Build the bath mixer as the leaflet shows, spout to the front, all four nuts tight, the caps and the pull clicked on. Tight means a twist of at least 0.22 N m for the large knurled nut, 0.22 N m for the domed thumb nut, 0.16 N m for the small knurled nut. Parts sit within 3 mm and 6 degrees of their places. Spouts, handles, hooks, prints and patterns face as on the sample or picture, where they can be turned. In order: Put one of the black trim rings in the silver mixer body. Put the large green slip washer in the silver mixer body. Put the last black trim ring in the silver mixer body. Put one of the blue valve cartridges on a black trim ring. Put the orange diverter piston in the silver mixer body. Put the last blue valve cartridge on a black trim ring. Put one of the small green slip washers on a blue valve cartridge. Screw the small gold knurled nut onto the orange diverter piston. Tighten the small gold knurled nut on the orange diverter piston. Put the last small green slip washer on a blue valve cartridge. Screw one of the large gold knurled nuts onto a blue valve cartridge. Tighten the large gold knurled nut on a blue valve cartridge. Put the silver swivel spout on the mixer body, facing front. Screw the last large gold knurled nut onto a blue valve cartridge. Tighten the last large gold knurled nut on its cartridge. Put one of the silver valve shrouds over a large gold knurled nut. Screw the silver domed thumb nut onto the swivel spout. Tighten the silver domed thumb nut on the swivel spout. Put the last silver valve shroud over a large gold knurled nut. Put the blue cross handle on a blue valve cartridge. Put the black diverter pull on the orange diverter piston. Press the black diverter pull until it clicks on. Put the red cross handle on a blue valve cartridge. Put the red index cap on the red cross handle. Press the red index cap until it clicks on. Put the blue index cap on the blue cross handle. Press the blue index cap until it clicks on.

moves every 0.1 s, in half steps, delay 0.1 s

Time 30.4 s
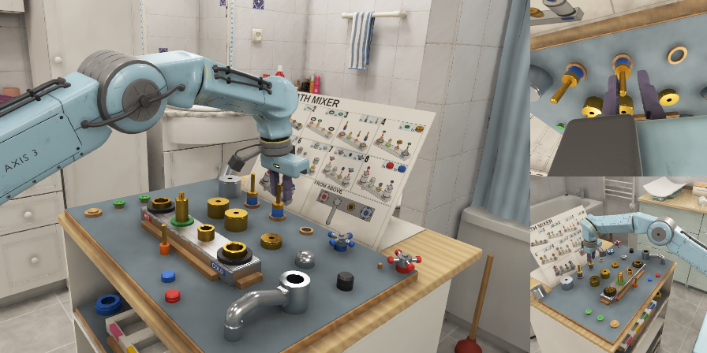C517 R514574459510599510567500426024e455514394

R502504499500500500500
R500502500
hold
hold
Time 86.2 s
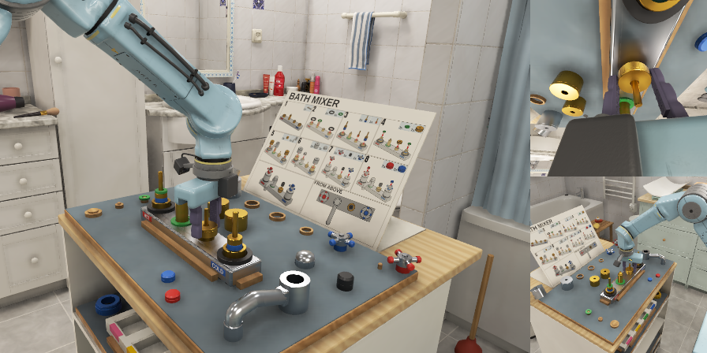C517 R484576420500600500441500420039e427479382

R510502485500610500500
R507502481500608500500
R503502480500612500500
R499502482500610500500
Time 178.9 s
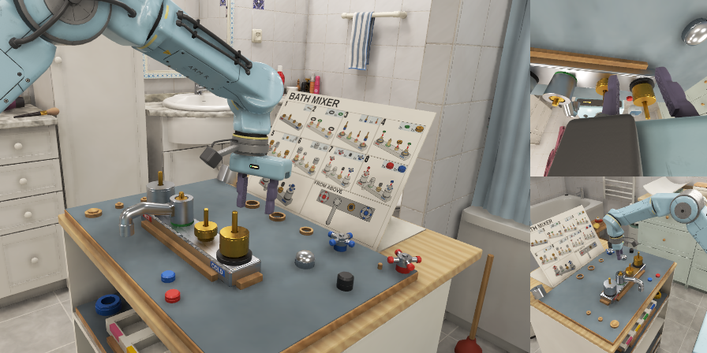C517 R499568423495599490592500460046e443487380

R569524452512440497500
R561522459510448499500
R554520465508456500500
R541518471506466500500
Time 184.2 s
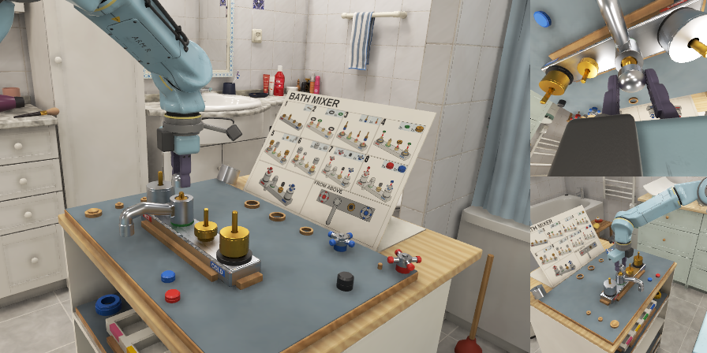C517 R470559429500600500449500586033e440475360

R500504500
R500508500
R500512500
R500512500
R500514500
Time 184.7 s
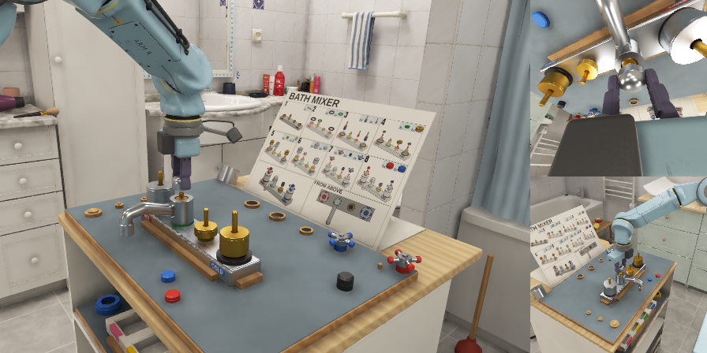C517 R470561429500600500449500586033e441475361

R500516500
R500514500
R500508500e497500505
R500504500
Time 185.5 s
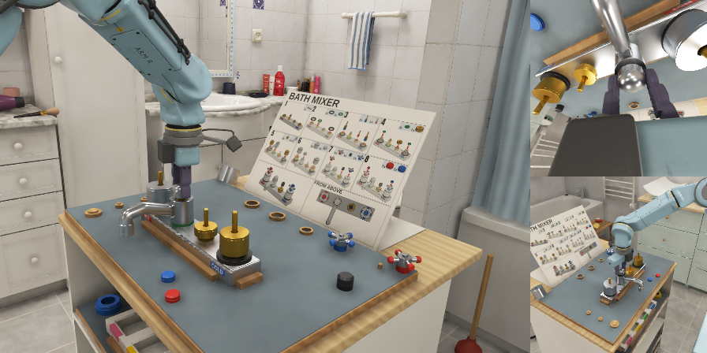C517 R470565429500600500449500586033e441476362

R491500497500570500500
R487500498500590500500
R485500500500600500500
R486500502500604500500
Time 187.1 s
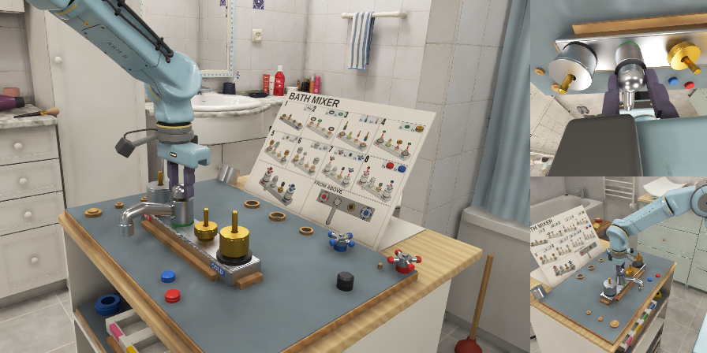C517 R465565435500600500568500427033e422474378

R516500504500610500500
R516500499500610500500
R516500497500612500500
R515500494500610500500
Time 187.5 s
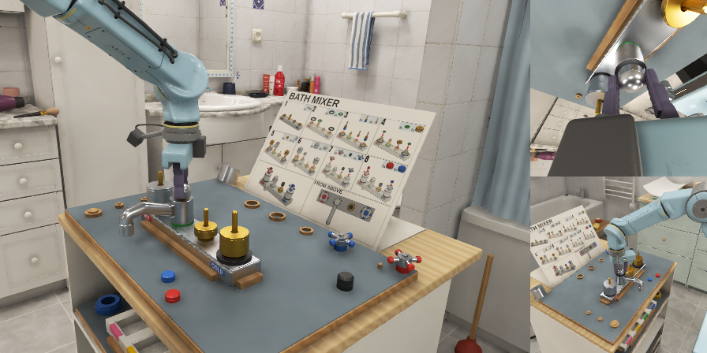C517 R468565436500600500491500400033e418476383

R514500490500610500500
R511500488500612500500
R509500487500612500500
R506500484500610500500
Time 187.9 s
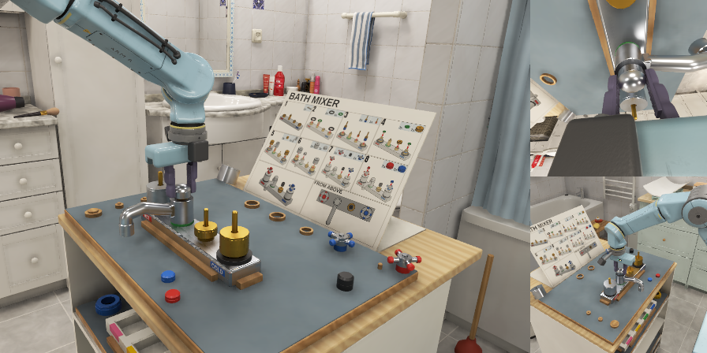C517 R471565435501600500421500439033e414477387

R504500484500610500500e469510524
R499500484500612500500e466512525
R495500485500610500500e466512525
R494500485500610500500
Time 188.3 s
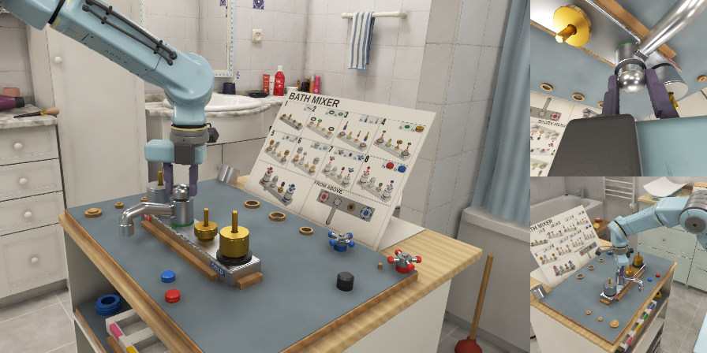C517 R472565431501600500402501519033e408480392

R492500488500606500500
R491500490500600500500
R489500493500584500500
R492502494500566500512
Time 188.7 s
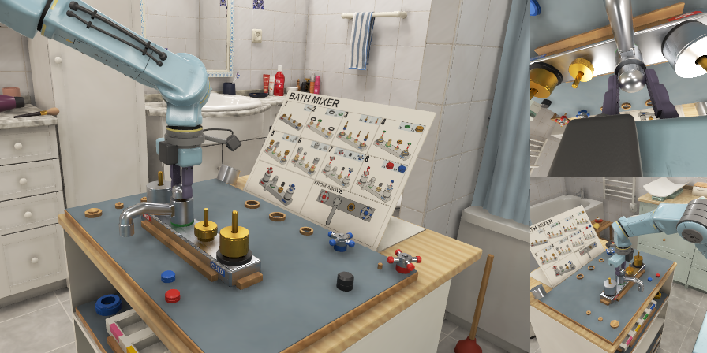C517 R470565429500600500445501583033e400483398

R495502497500538500500e480520523
R498500501500516500500e483518520
hold
R500500500
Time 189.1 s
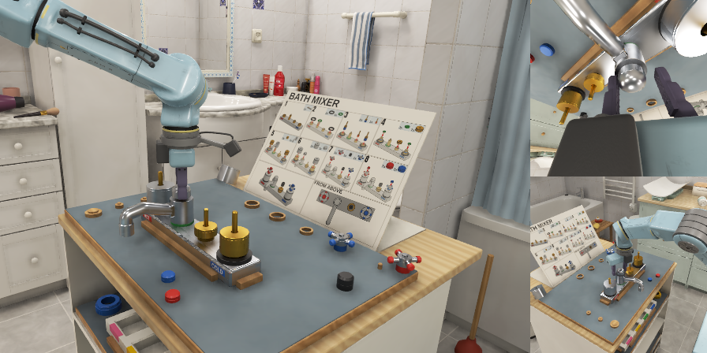C517 R469565428501600500475501597045e395487403

hold
hold
R503500497500478500500
R509500495500454500500
R513500500500430500500
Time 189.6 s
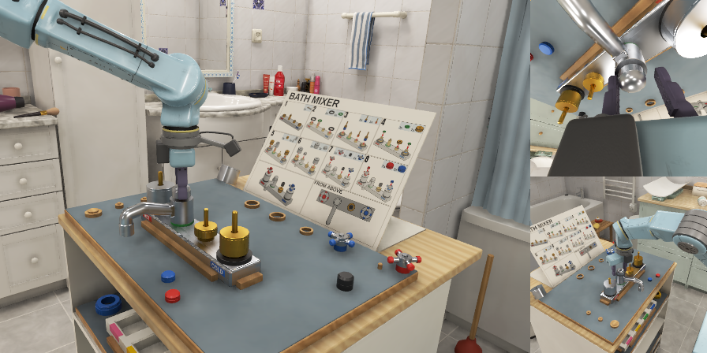C517 R469565428501600500469501595045e396486402

R513500509500410500500
R512498513500398500500
R511498516500392500500
R507500517500392500500
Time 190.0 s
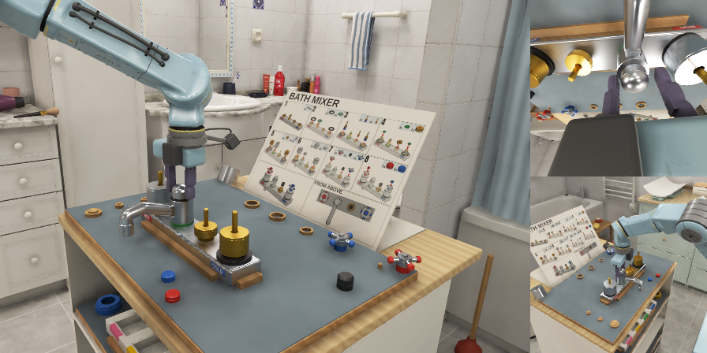C517 R472565429501600500418501558045e403482397

R504500520500392500500
R499500519500390500500
R495500518500390500500
R492500517500392500500
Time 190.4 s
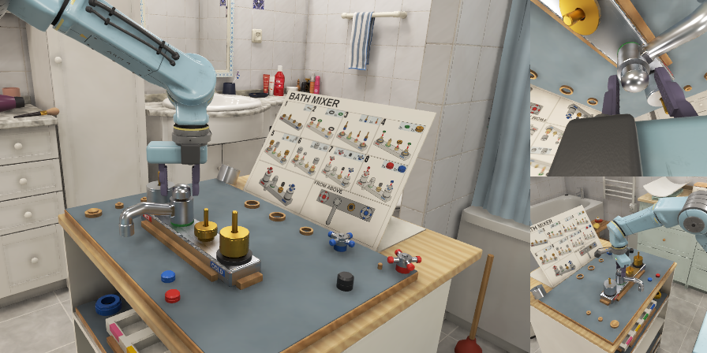C517 R473565433501600500402501478045e411479391

R488500516500390500500
R485500513500390500500
R483498507500390500500
R482500503500392500500
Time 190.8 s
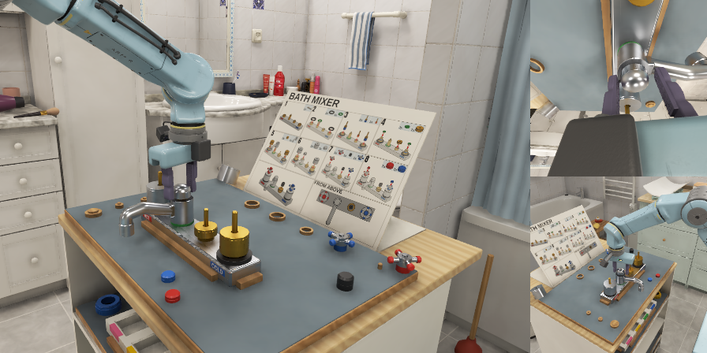C517 R470565437501600500451501413045e415477387

R480500502500390500500
R480500497500390500500
R481500493498390501500
R485500490500392500500
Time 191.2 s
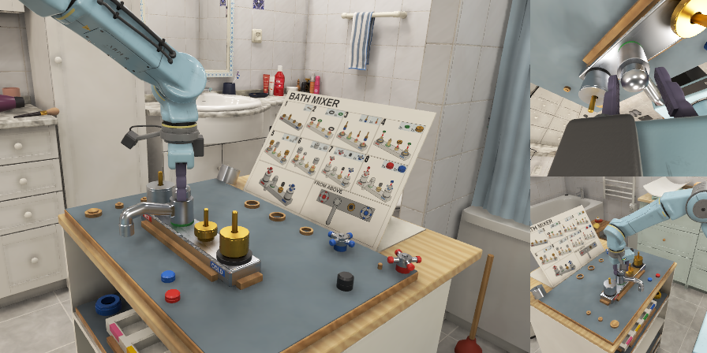C517 R466565437500600501532500405045e419475382

R486500488500390500500
R490500482500390500500
R493500483500392500500
R497500482500390500500
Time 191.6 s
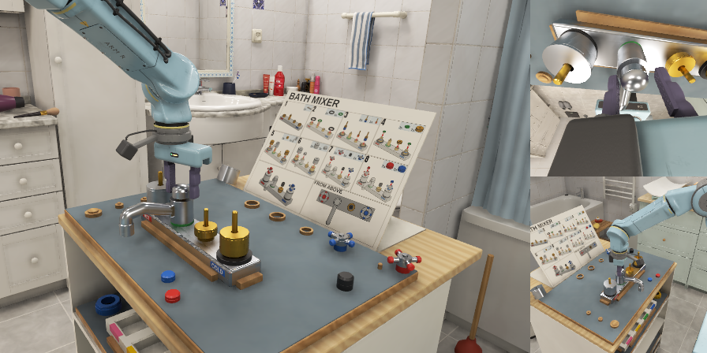C517 R463565434500600500595500469045e424473374

R501500481500388500500
R504500480500394500500
R508500483502394499500
R511500486500394500500
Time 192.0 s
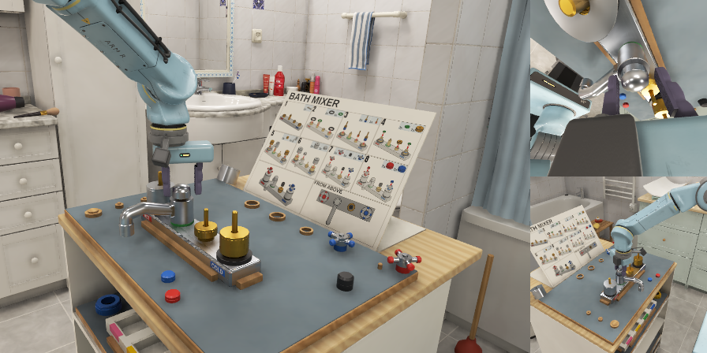C517 R463565430500600500592500540045e427472370

R515500487500394500500
R516500491500396500500
R517500493500398500500
R518500499500398500500
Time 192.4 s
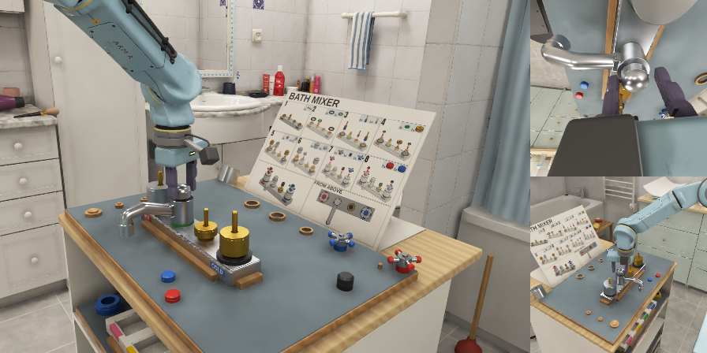C517 R466565427500600500535500594045e433472365

R517500501500402500500
R512502505500416500500
R509500508500436500460
R504500507500462500460
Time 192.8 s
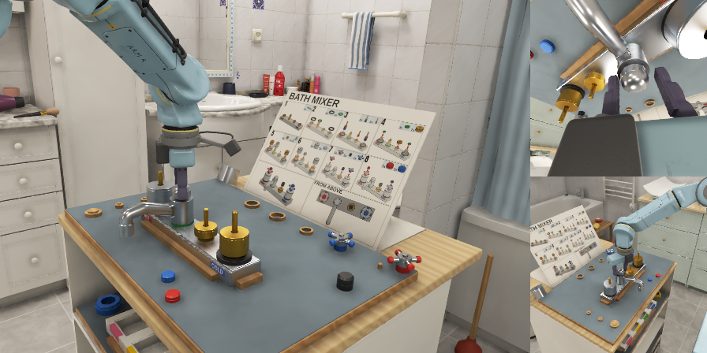C517 R469565428501600500465500594045e439475362

R501500504501486502460
R500500500500498500466
R500500500500502500500
hold
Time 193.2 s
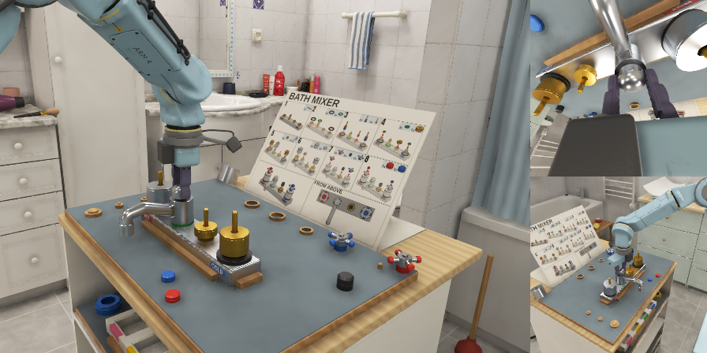C517 R470565429500600501449500586033e441476362

hold
R498502499500522500500
R495502497500546500500
R491502497500570500500
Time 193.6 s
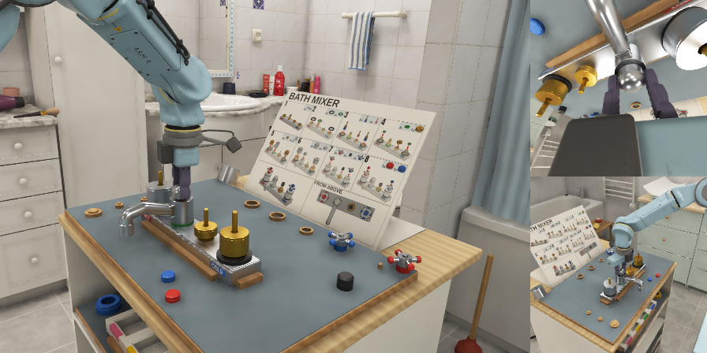C517 R469565428500600501460500592032e439475363

R487502498500590500500
R485502500500600500500
R486502502500604500500
R487502506500606500500
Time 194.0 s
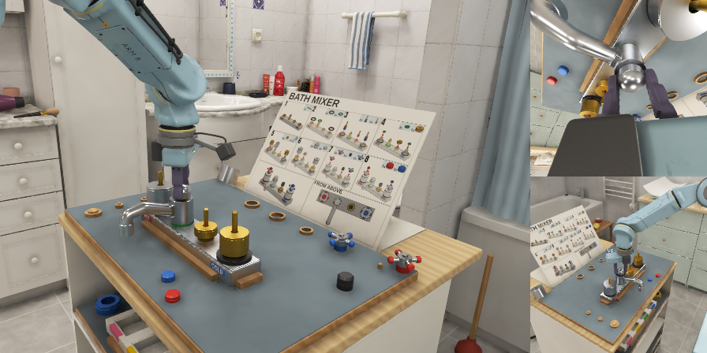C517 R467565428500600501516499599032e435473365

R488502508500606500500
R490502509500606500500
R493502511500606500500
R495502512500606500500
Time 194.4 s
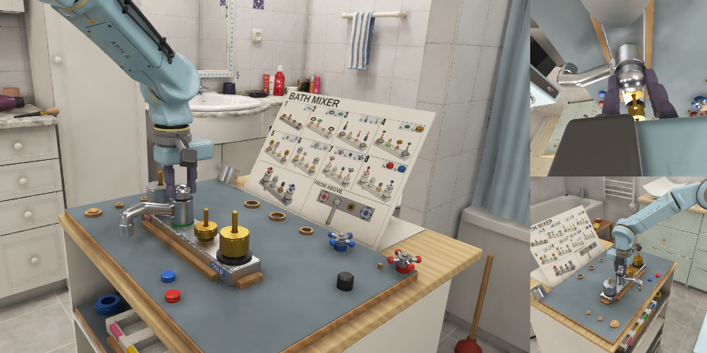C517 R464565430500600501582499557032e429472369

R498502513500610500500e474504531
R500502515500610500500
R504502513499612502500
R508502512501612502500
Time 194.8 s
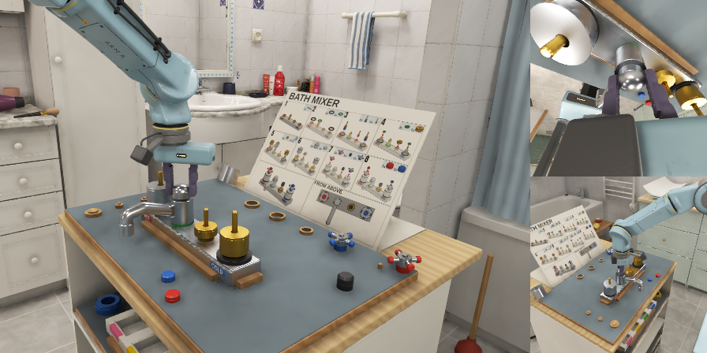C517 R464565433501600501598499479032e423473374

R510502512500612500500
R511502509500610500500
R514502506501610502500
R516502504501612502500
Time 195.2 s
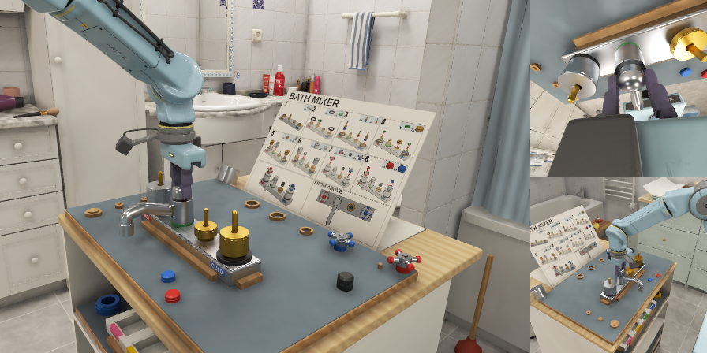C517 R466565436501600500541500409032e419475382

R515502500500612500500
R516502497500610500500
R515502494500608500500
R514502492500610500500
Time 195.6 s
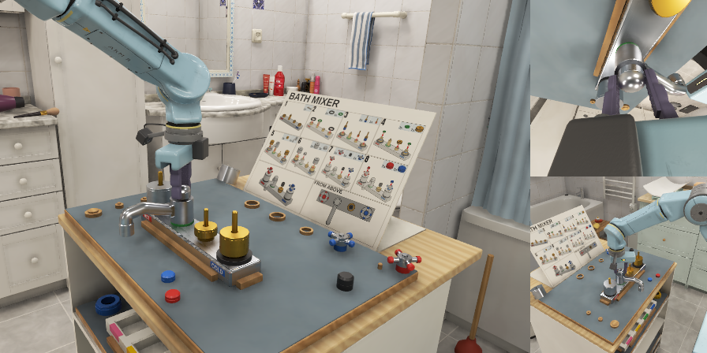C517 R469565436500600500469500405032e416477385

R511502488500610500500
R509502487500610500500
R506502486500610500500
R504502484500610500500
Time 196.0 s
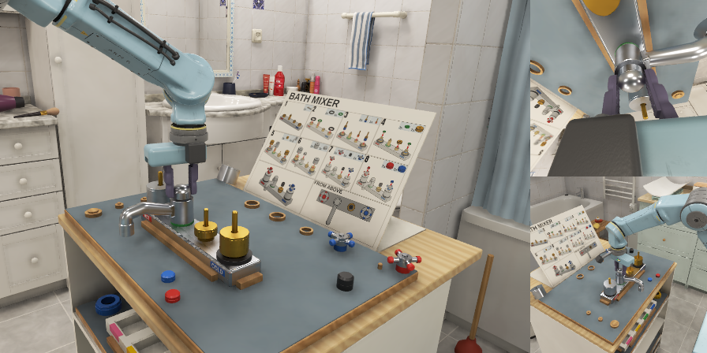C517 R471565434501600500409501459032e412478390

R499502484500612500500e467516529
R497502484500610500500
R494502485500610500500
R492502488500606500500
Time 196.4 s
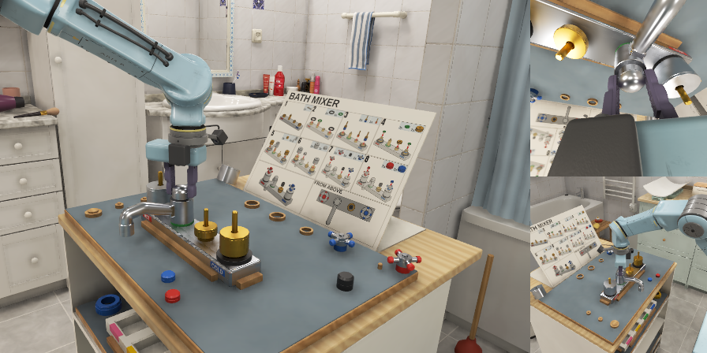C517 R471565430501600500409500541032e405481395

R491502490500600500500
R491502492500584500500
R493502496500564500513
R495502497500538500500
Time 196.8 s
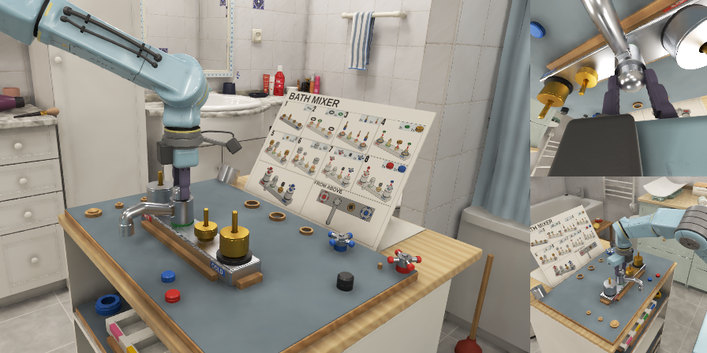C517 R469565428501600500460500592032e397486401

hold
R500500500500504500500
hold
R500500500
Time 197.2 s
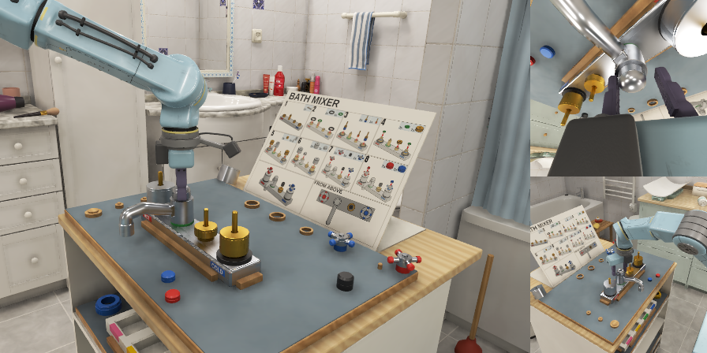C517 R469566428501600500477500597045e395487403

hold
R500500500500498500500
R504500499500484500500
R507500496500464500500
R510500499500438500500
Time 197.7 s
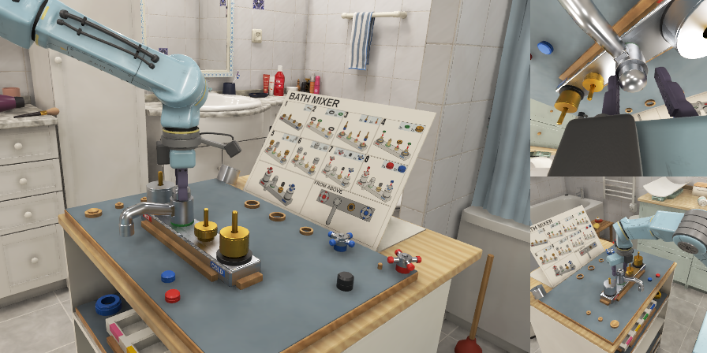C517 R469566428501600500469500595045e396487402

R514500504500416500500
R514500511500400500500
R511498516500392500500
R508498519500390500500
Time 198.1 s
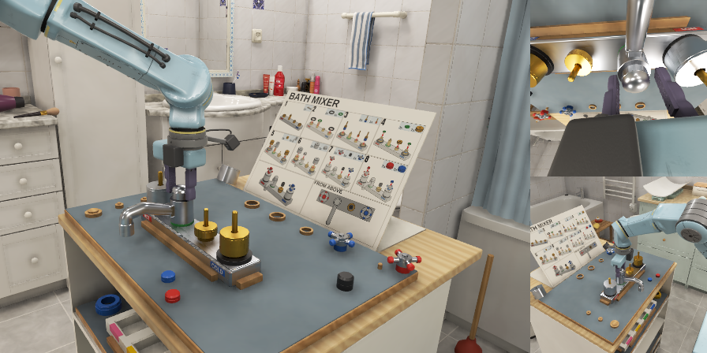C517 R472566429501600500417500556045e403483397

R506500519500390500500
R501500518500390500500
R497500518500392500500
R493500519500390500500
